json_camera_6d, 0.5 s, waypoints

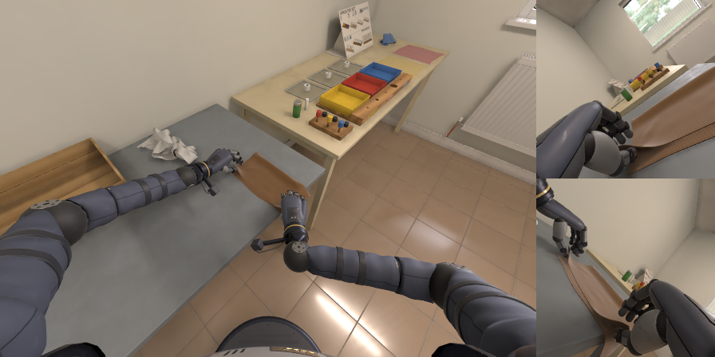R 58 89 705, 0 3 100, 0 -100 3, 16, tips 14 31 124, 21 62 125, 4 62 125, -12 61 121, -28 64 110. L -121 -49 820, 38 17 91, -52 85 5, 13, tips 15 -33 124, 21 -62 125, 4 -61 125, -13 -60 122, -28 -62 109. Base. Head 0 50. Camera 625, 0 -64 -77
{"right": {"position": [0.058, 0.089, 0.705], "rotation": [-1.000, -0.001, 0.002, 0.001, -0.999, 0.034], "gripper": 0.016, "thumb": [0.014, 0.031, 0.124], "index": [0.021, 0.062, 0.125], "middle": [0.004, 0.062, 0.125], "ring": [-0.012, 0.061, 0.121], "little": [-0.028, 0.064, 0.110]}, "left": {"position": [-0.121, -0.049, 0.820], "rotation": [0.764, 0.495, -0.414, -0.522, 0.851, 0.054], "gripper": 0.013, "thumb": [0.015, -0.033, 0.124], "index": [0.021, -0.062, 0.125], "middle": [0.004, -0.061, 0.125], "ring": [-0.013, -0.060, 0.122], "little": [-0.028, -0.062, 0.109]}, "base": [0.000, 0.000, 0.000], "head": [0.001, 0.873]}

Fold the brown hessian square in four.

{"right": {"position": [0.058, 0.098, 0.691], "rotation": [-1.000, -0.001, 0.001, 0.001, -1.000, 0.003], "gripper": 0.038, "thumb": [0.015, 0.021, 0.125], "index": [0.021, 0.073, 0.125], "middle": [0.004, 0.073, 0.125], "ring": [-0.012, 0.074, 0.121], "little": [-0.028, 0.076, 0.109]}, "left": {"position": [-0.130, -0.045, 0.809], "rotation": [0.764, 0.495, -0.413, -0.508, 0.857, 0.086], "gripper": 0.038, "thumb": [0.015, -0.020, 0.124], "index": [0.021, -0.073, 0.125], "middle": [0.004, -0.073, 0.125], "ring": [-0.013, -0.074, 0.122], "little": [-0.028, -0.076, 0.109]}, "base": [0.000, 0.000, -0.001], "head": [0.001, 0.873]}
